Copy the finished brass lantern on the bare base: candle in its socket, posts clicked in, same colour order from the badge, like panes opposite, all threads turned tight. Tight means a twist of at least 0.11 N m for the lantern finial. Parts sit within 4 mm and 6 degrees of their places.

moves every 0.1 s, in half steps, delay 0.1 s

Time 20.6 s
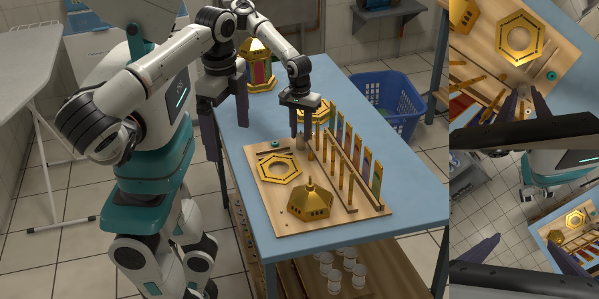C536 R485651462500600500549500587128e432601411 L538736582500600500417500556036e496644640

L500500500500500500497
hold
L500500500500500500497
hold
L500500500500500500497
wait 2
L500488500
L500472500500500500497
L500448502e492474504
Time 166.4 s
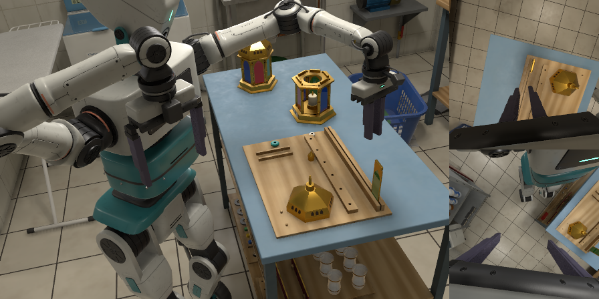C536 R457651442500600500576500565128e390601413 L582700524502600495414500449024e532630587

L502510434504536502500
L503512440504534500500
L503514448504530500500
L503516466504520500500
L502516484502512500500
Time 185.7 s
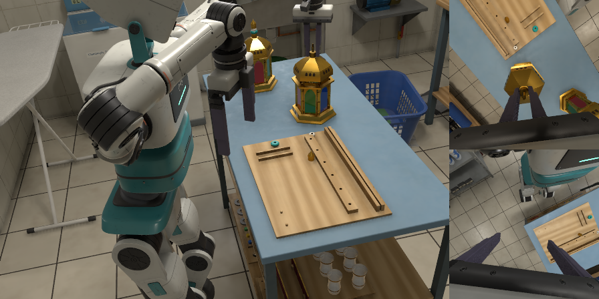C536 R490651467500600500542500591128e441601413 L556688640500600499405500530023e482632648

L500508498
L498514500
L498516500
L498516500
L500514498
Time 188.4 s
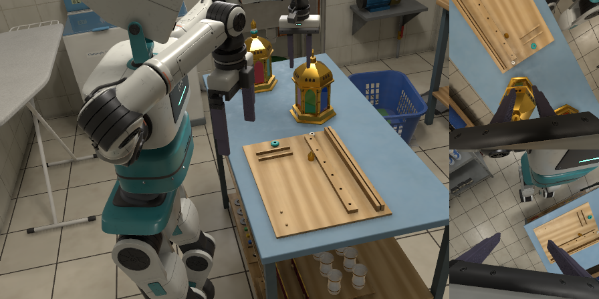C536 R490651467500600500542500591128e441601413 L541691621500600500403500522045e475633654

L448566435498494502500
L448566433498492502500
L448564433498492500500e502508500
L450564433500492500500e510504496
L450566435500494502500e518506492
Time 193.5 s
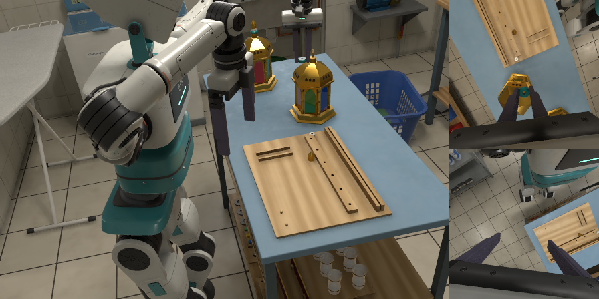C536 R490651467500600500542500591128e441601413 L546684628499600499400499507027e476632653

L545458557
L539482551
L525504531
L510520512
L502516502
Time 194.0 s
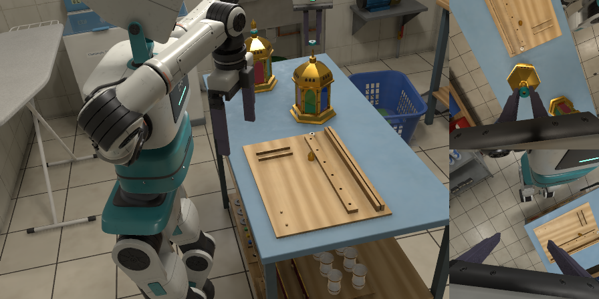C536 R490651467500600500542500591128e441601413 L555677640500600499400500507027e483628646

hold
L500500500
hold
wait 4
L500508498
L502516498
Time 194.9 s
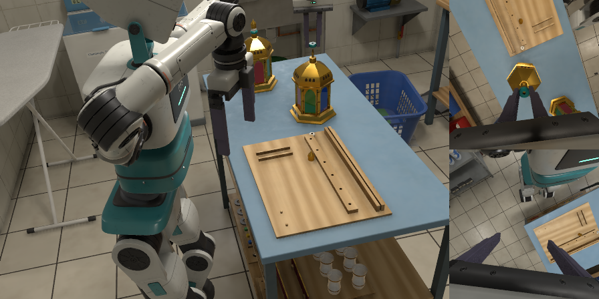C536 R490651467500600500542500591128e441601413 L556679640500600500400500507027e483629646

L502520500
L500518500
L500510500
hold
hold
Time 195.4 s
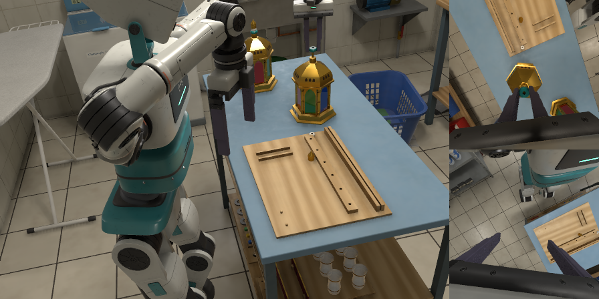C536 R490651467500600500542500591128e441601413 L556683640500600500400500507027e483630647

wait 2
L500508500
L500516500
L500522500
L500526500
L500522500
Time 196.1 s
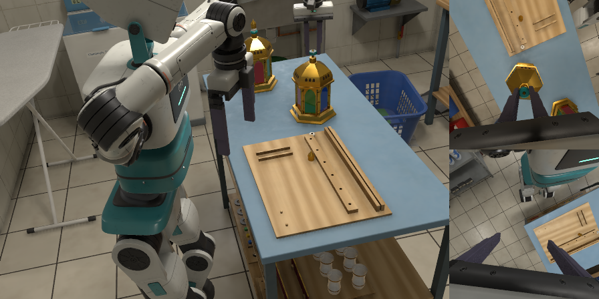C536 R490651467500600500542500591128e441601413 L556687640500600500400500507027e482632648

L500514500
hold
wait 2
L500502500500500500517
hold
hold
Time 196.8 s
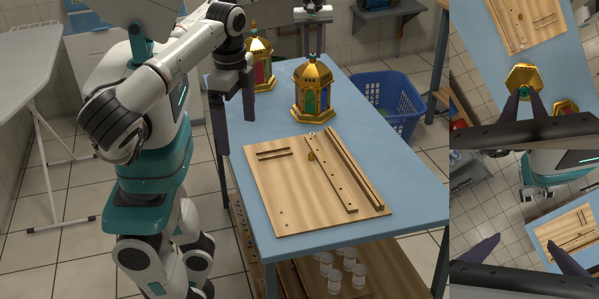C536 R490651467500600500542500591128e441601413 L556689640500600500400500507027e482633648

hold
hold
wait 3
L500488500
L498476496500500500492
L497472476500504500500
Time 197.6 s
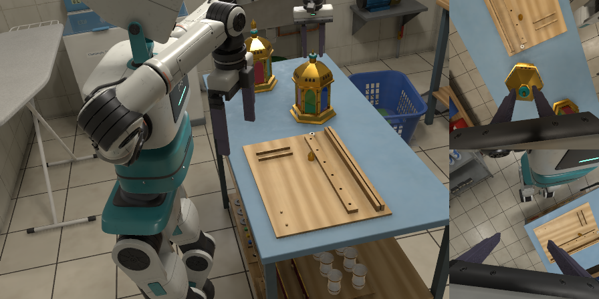C536 R490651467500600500542500591128e441601413 L556688640500600500400500507044e482633648

L493480452500506500500
L490510430500508500500e504490496
L490540418500510500500
L488556418500510500500
L488564420498510500500
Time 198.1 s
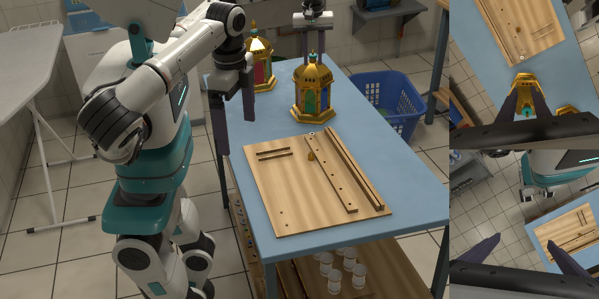C536 R490651467500600500542500591128e441601413 L554690623500600500401500514036e483631647

L490570426498510500500
L492576434498510500500
L493584444498510500500
L493590454500510500500
L495594466500510500500e522526485
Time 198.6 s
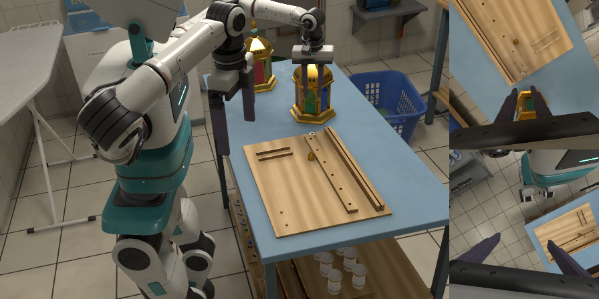C536 R490651467500600500542500591128e441601413 L551712605500600500403500524036e487637645

L497596476500510500500e520526486
L498590484498510500500e518530488
L498580492498508500500
L500558496500506498500
L500534498
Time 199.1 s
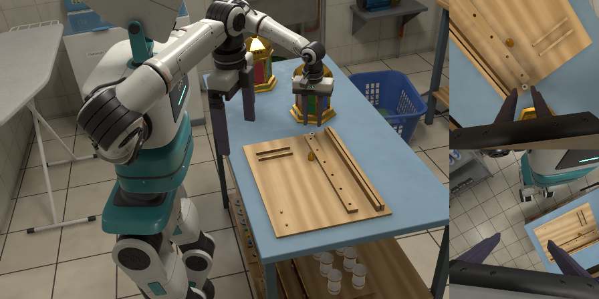C536 R490651467500600500542500591128e441601413 L550736599499600500405499532036e492644641

L500514500
hold
hold
L500500500
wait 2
L500506504
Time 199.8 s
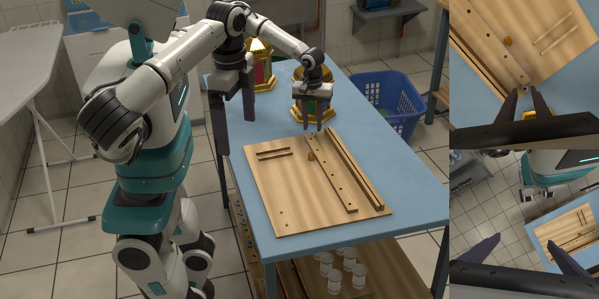C536 R490651467500600500542500591128e441601413 L550739599500600500406500533036e493646641

L500514506
L500524508
L502530508
L502524504
L500516502
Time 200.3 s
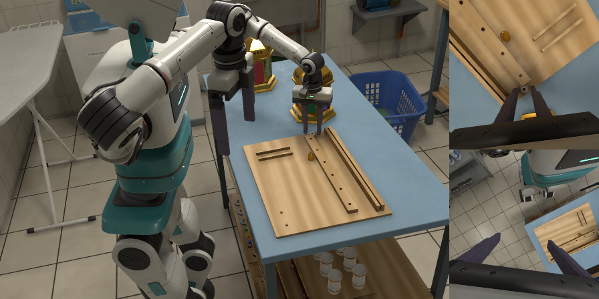C536 R490651467500600500542500591128e441601413 L550745601500600500406500533036e493649641

L500508500498500500500
hold
hold
L500500500500500500464
hold
hold
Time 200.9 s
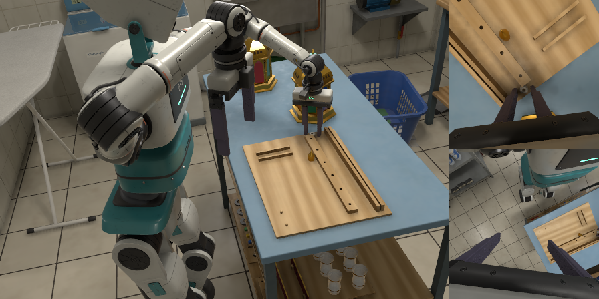C536 R490651467500600500542500591128e441601413 L550746601500600499406500533036e493650641

hold
hold
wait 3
L500488500
L500472500
L500448500
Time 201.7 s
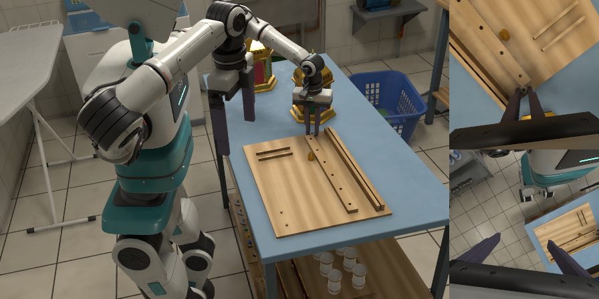C536 R490651467500600500542500591128e441601413 L550745601500600500406500533020e493649641

L498426500
L500408502e488460508
L500402506
L502400514
L502400518
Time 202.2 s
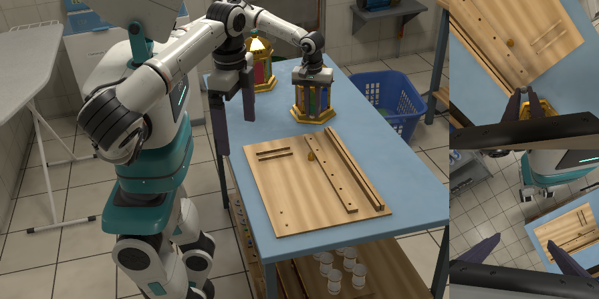C536 R490651467500600500542500591128e441601413 L550724602501600499406501533020e489641644

L503402526
L505406534
L507410544
L509416554e490470500
L512424564
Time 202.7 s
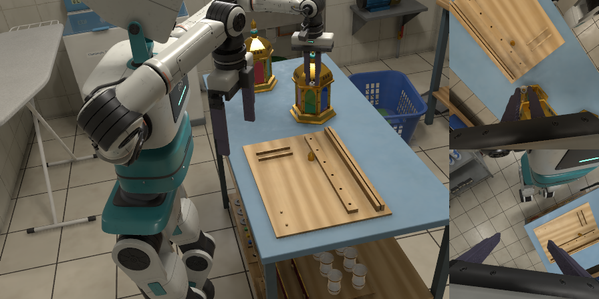C536 R490651467500600500542500591128e441601413 L552697610500600499406501533020e485633646

L512432574
L512440582
L514448586
L512466582
L510486572
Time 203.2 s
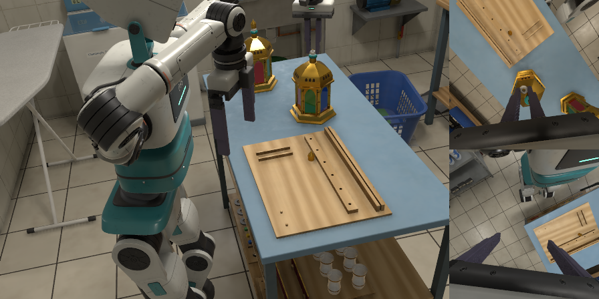C536 R490651467500600500542500591128e441601413 L555678631500600499406500533020e483628646

L507506544
L504520516
L502516504
hold
hold
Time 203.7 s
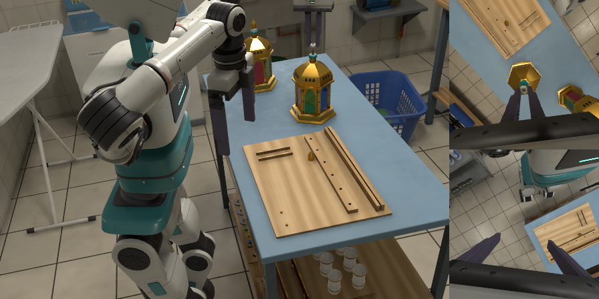C536 R490651467500600500542500591128e441601413 L557679641500600499406500533020e484629646

hold
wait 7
L500508498
L500514498
L498518500
L498518500
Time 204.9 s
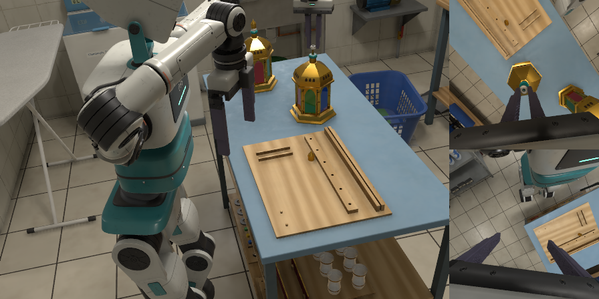C536 R490651467500600500542500591128e441601413 L557681641500600500406500533020e483630646

L500512500
hold
hold
hold
L500506500
L500514500
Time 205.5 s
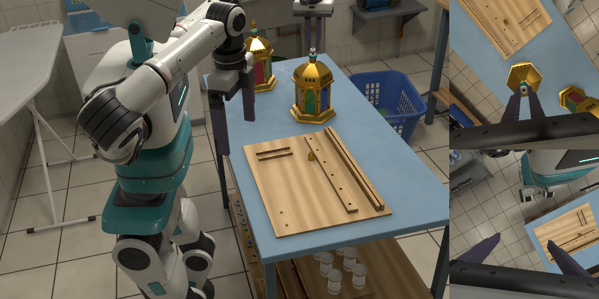C536 R490651467500600500542500591128e441601413 L556683641500600499406500533020e483631647

L500516502
L500518500
hold
hold
hold
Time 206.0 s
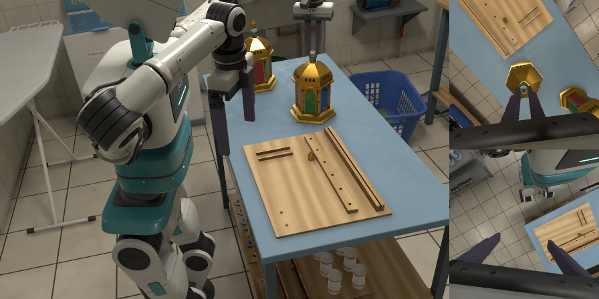C536 R490651467500600500542500591128e441601413 L556686641500600499406500533020e483632648

L500502500500502502516
hold
L500502500500500500500
hold
hold
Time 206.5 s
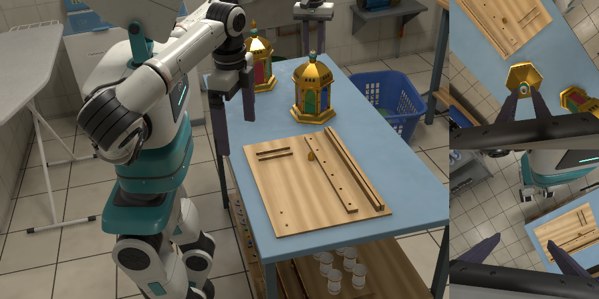C536 R490651467500600500542500591128e441601413 L556687641499600500406500533036e483632647

hold
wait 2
L502486500
L500474498500498500503
L498468488500488500500
L495470478500476500500e500480494
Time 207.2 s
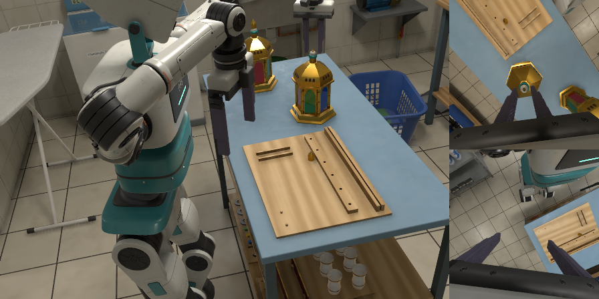C536 R490651467500600500542500591128e441601413 L557684641500600499406500533036e483631647

L495488464500468500500
L493510452500464500500
L491526448500464500500
L491532450500464500500
L491532452498464500500
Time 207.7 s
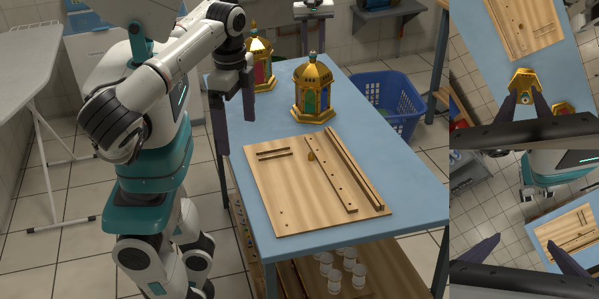C536 R490651467500600500542500591128e441601413 L555683631500600500400500504039e483629647

L491532452498464500500
L493534452498464500500
L491534452500462500500
L491532452500462500500
L493532452500464500500e508498492
